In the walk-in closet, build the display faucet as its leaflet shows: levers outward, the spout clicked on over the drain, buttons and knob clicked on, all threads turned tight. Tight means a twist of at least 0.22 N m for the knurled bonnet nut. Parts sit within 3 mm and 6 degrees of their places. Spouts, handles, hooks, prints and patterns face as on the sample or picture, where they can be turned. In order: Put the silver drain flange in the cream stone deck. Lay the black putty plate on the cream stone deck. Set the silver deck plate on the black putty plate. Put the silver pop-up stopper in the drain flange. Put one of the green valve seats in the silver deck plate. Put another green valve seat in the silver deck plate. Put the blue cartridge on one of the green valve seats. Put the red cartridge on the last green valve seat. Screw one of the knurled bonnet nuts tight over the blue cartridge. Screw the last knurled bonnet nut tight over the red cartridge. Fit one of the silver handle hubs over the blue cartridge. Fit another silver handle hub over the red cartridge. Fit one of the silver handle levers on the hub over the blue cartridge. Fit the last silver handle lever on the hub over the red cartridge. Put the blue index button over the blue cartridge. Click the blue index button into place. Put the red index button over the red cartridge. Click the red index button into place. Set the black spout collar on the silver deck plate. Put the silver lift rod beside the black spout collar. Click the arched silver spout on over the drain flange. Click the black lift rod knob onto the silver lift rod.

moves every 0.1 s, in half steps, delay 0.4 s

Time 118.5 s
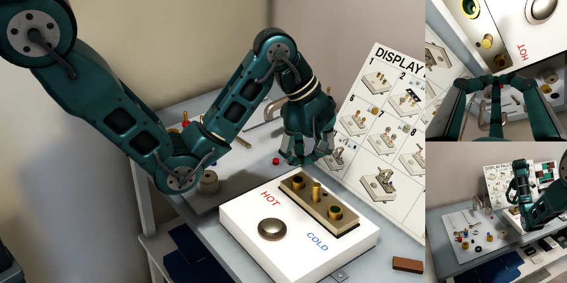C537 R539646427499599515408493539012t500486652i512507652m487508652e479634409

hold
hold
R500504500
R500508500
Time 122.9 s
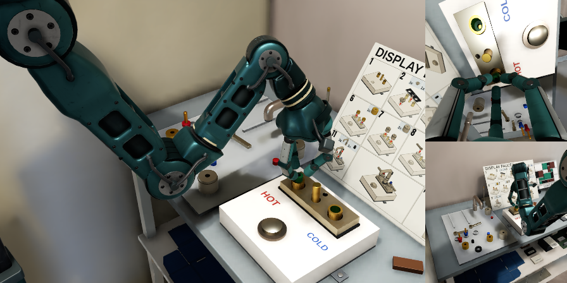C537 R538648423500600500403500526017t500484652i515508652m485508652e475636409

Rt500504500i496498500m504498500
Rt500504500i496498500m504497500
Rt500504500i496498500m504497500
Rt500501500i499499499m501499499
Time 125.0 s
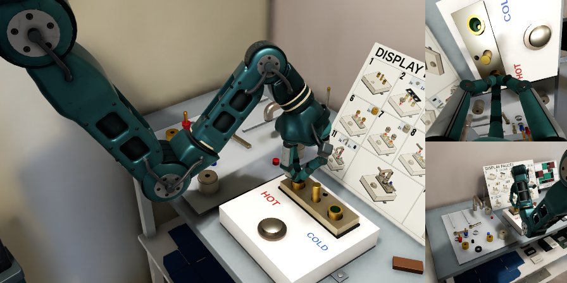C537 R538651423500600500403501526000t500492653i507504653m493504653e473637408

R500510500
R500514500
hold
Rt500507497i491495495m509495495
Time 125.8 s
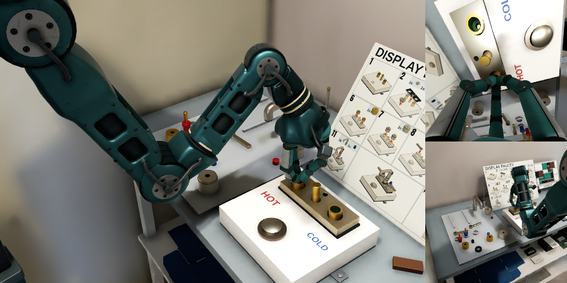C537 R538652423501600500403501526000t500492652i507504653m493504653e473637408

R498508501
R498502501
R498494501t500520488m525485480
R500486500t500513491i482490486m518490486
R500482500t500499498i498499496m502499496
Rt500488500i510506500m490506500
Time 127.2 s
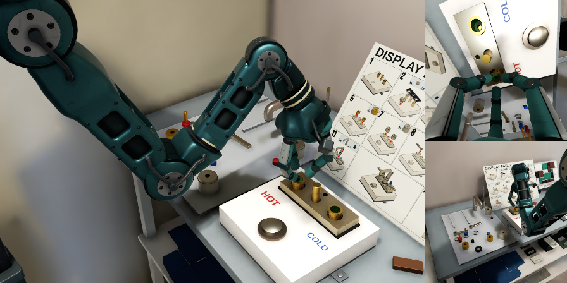C537 R538649423500600500403500526022t500481652i517510652m484510653e475636409

R500446500e512448504
R500448500e510450505
R500456500e507452503
R500462500e504454502
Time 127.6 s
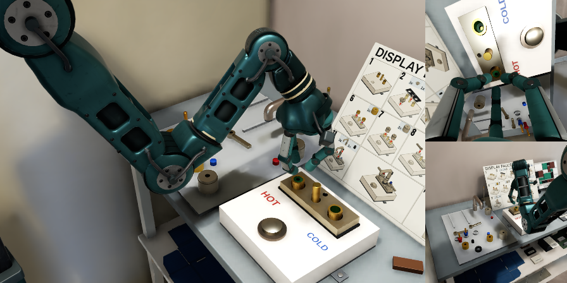C537 R538644423500600500403500526020t500482652i516509652m484509652e475632409

R500462500e504454502
R500460500e504454502
R500460500e504454502
R500460500e504454502
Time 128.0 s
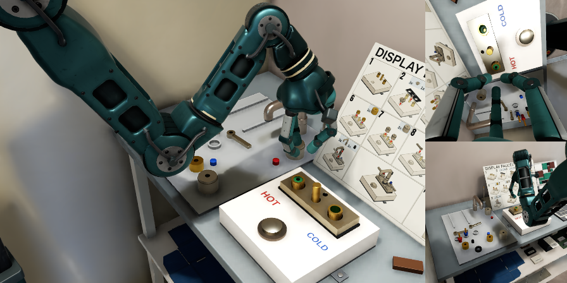C537 R538633423500600500403500526020t500482652i516509652m484509652e476623409

R500458500e506454501
R500460500e504454502
R500468500e500456500
R500482500e497466499
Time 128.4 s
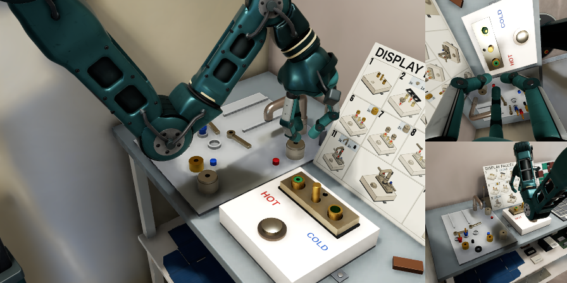C537 R538624423500600500403500526020t500482652i516509652m484509652e476614409

hold
hold
hold
hold
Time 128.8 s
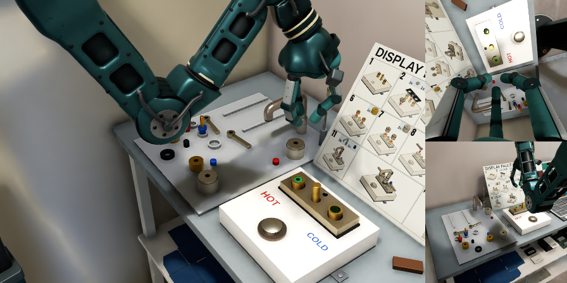C537 R538616422500600500403500526020t500482652i516509652m484509652e475605409

hold
R492494517
R482486538502502499500
R469486566501504494500
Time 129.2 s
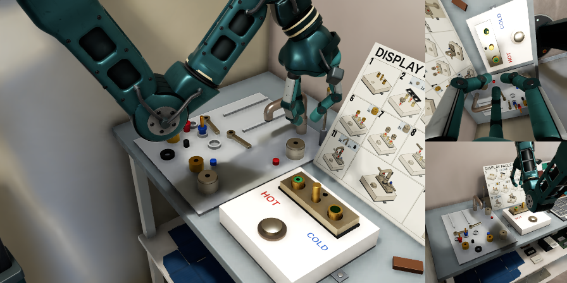C537 R538616423500600500403500526020t500482652i516509652m484509652e475603409

R456492583503506491500
R449496593506506491500
R446500593509506492500
R444504589508506495500
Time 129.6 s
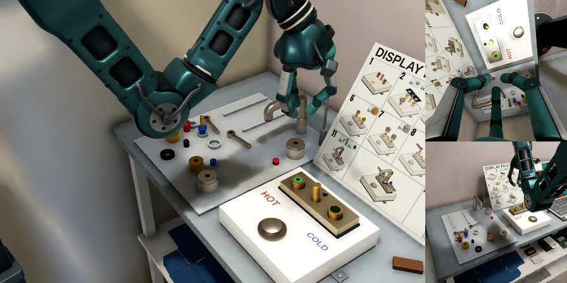C537 R535614427501600500404501527020t500482652i516509652m484509652e475603411

R443506588508506495500
R440510587508506497500
R437516586507506500500
R436524585507506503500
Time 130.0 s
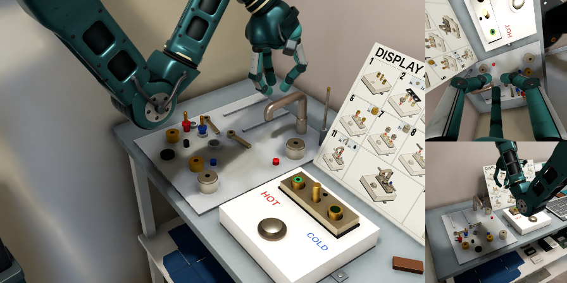C537 R525613446508600504405506531020t500482652i516509652m484509652e469604418

R435530580505506504500
R437538575503506505500
R436546570503506505500
R439560564503506505500
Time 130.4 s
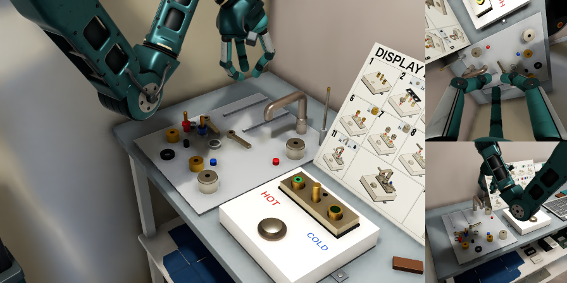C537 R513615464510599509407506536020t500482652i516509652m484509652e462604424

R445572558502506503500
R452584548501506504500
R462592537499504506500
R474596526491504508500
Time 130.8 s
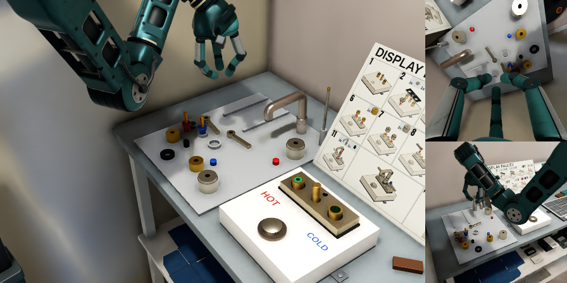C537 R499623479508599510408503540020t500482652i516509652m484509652e456603429

R485594517487504509500
R493578512487504509500
R496558505490502507500
R498530501
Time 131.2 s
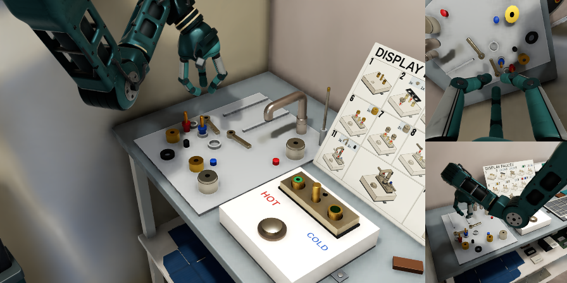C537 R490641488505599509410501543020t500482652i516509652m484509652e452603430

hold
hold
hold
hold
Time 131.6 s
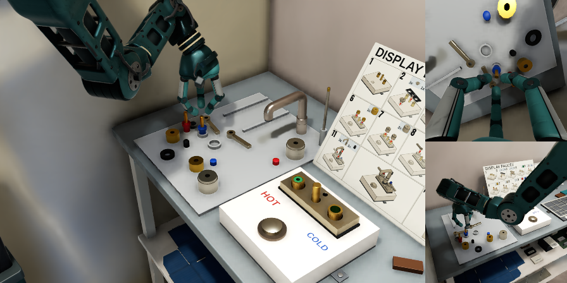C537 R488655490500600500411500545020t500482652i516509652m484509652e453601435

hold
R501514502
R502526503
R502536503
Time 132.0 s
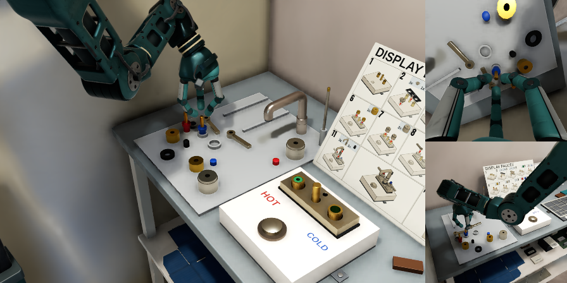C537 R488655490500600500411500545020t500482652i516509652m484509652e453601435

R501538502500502500500
R500536500
R500528500
R500518500
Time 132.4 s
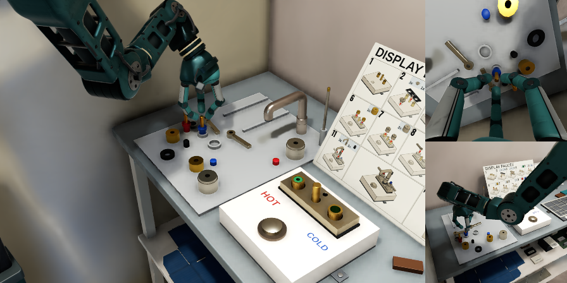C537 R489658490500600500411500545020t500482652i516509652m484509652e453601435

hold
hold
Rt500502500i498499500m502499500
Rt500505500i496498500m504498500
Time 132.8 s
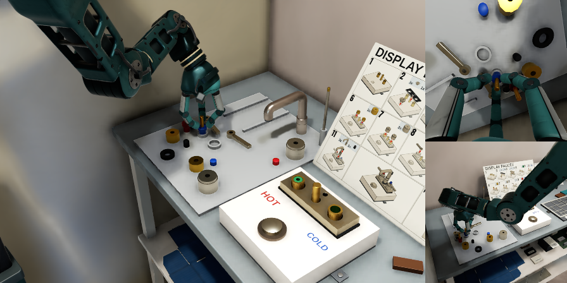C537 R489664490500600500411500546020t500482652i516509652m484509652e453601436

hold
Rt500505500i496498500m504498500
Rt500505500i496498500m504498500
Rt500505500i496498500m504498500
Rt500505500i495497500m504497500
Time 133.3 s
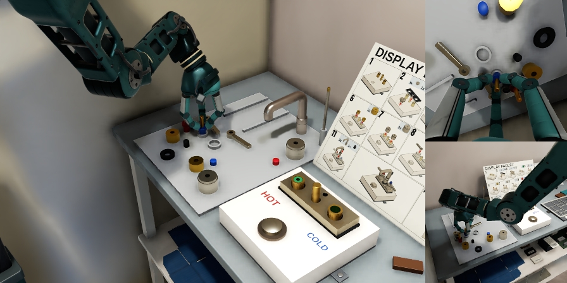C537 R489665490500600500411500546015t500485652i513508652m486508652e453601436

Rt500504498i494497497m506497497
Rt500512493i484491489m517490489
Rt500520486i474485479m526485479
Rt500522485i473484477m527484477
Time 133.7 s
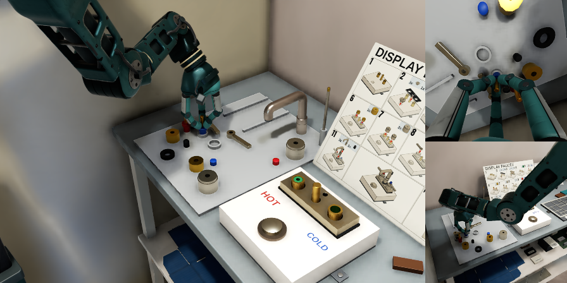C537 R489665490500600500411500546006t500490653i510506653m489506653e453601436

Rt500520486m527485478
Rt500520487
Ri474485479m526485479
hold
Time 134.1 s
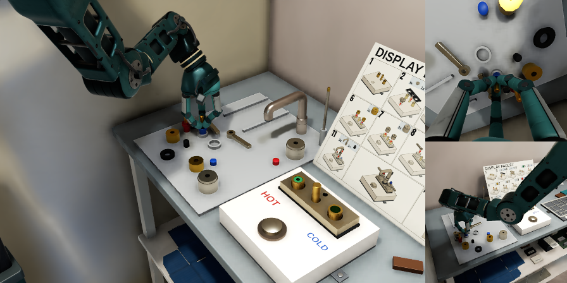C537 R489665490500600500411500546002t500492652i509505652m491505652e453601436

R500498500
R500478500
R505454497
R519430485
R535418470
R555422452
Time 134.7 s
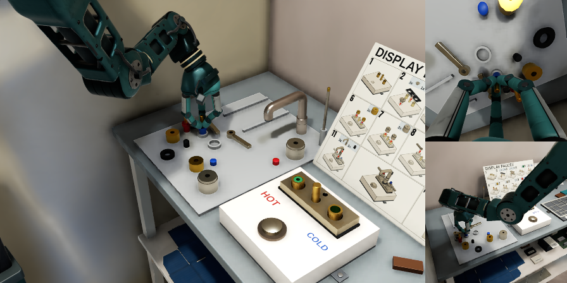C537 R489664490500600500411500546002t500492651i509505652m491505652e453601436

R568436439
R576452429
R575464425
R575474420500500500500
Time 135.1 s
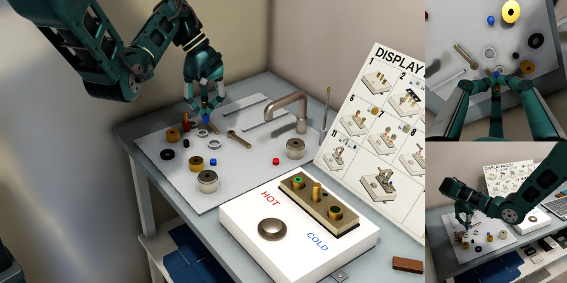C537 R492651487500600501411500546002t500492651i509505652m491505652e454602433

R574480416
R573486414
R572488413500500500500
R570492409
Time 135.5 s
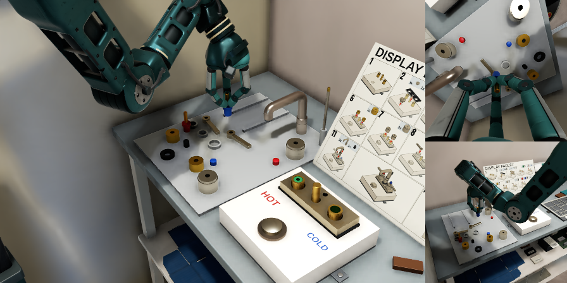C537 R507640474499600501411499546002t500492651i509505652m491505652e459603427

R568496406
R565498405
R562498405
R558500402500498500500
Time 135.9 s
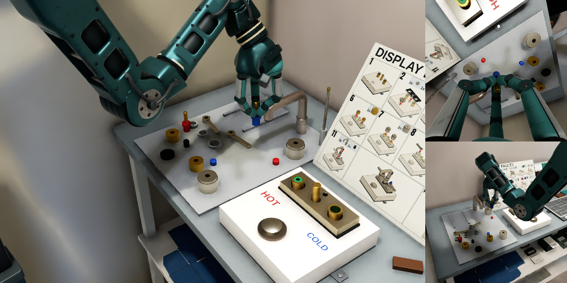C537 R521636456499600501411498546002t500492651i508505652m491505652e464605420

R554502400
R551504400
R550508398
R545514401
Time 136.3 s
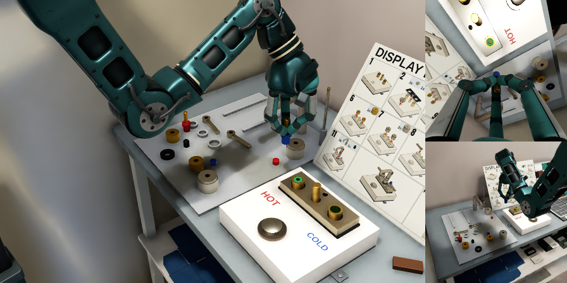C537 R535635437498600501411498546002t500492651i508505652m491505652e469605413

R538520408
R527526432
R516530459
R506522484
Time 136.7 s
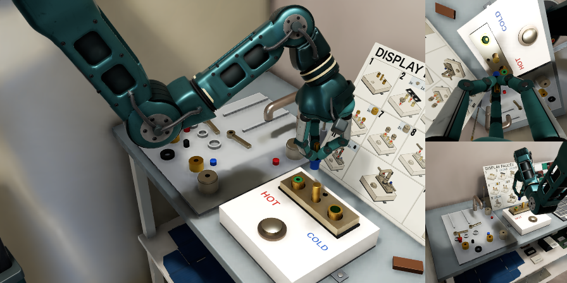C537 R546635416498600502411498545002t500492651i508505652m491505652e473605405

hold
hold
hold
hold
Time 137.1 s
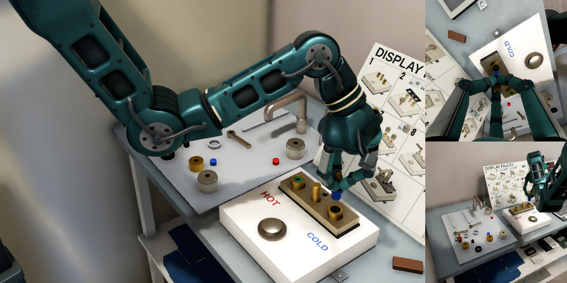C537 R552640402498600502411498545002t500492651i508505652m491505652e475604400

hold
R500504500
R498508501t500519488i473485479m527485479
R498510501
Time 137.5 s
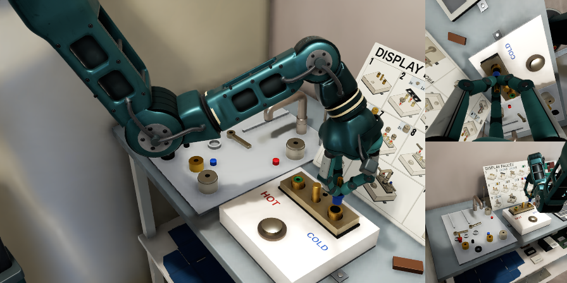C537 R552641401499600501411498545002t500492651i508505652m491505652e475604400

R500510500
R500510500
R500514500
R500514500
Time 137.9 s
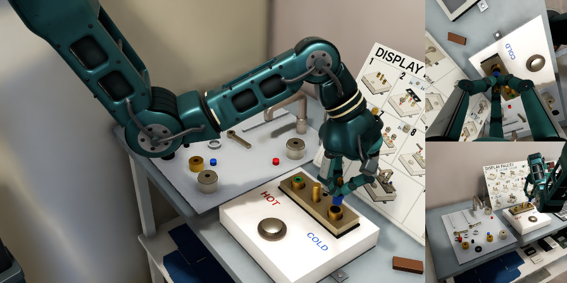C537 R552641401499600501411498545002t500492651i508505652m491505652e475605400

R500514500
R500514500
R500514500
R500514500
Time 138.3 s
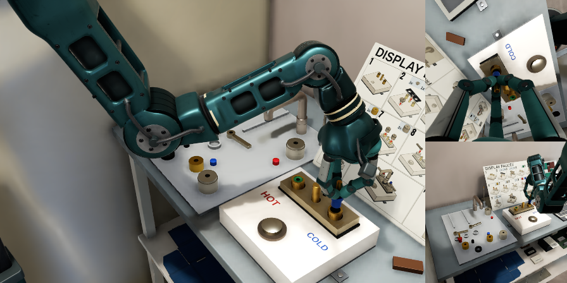C537 R552643401498600501411498545002t500492651i508505652m491505652e474605400

R500514500
R500516500
R500518500
R500522500
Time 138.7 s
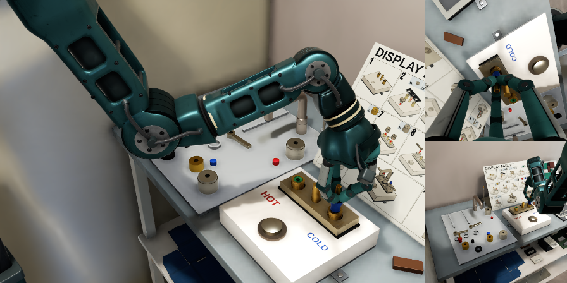C537 R552646401499600501411498545002t500492651i508505652m491505652e473605400

R500524500i473486478m527485478
R500526500
R500528500
R500530500i473486479m527486479
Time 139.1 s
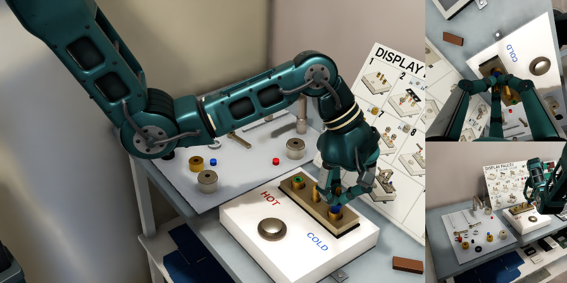C537 R552647401499600501411498545002t500492651i508505652m491505652e473605400

R500528500
R498528501
R498528501t500520487
R498534501501500502500
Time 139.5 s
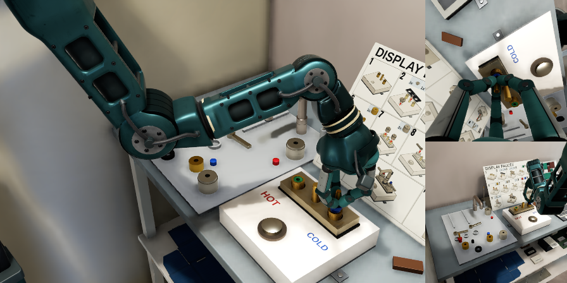C537 R552649401499600501411499545002t500492651i508505651m491505651e473605399

R500538500
R506506501500500500500
hold
hold
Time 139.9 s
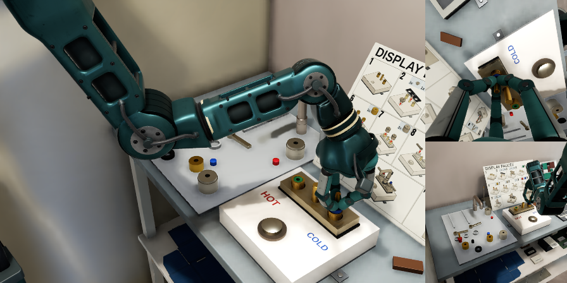C537 R552650401500600501411499545002t500492651i508505651m491505651e473605399

R504506499500500500500
hold
hold
R503504501
